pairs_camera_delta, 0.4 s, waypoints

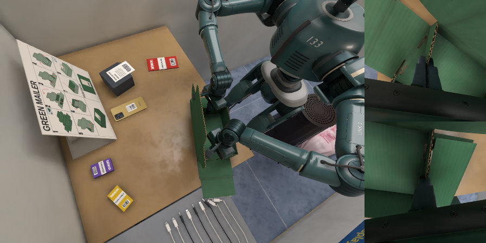R 128 -64 813, -6 39 92, -48 -82 32, 0. L 125 128 740, -21 47 86, -47 -82 34, 2. Base. Camera 766, 7 -41 -91

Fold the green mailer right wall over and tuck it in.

R: position x=+4 y=-42 z=+16 rotation rx=-4.8 ry=+1.0 rz=-0.9 grip=+41 | L: position x=+0 y=+0 z=+2 rotation rx=+0.5 ry=+0.1 rz=+0.0 grip=-2 | base forward=+0 left=+0 turn_left=+0.0
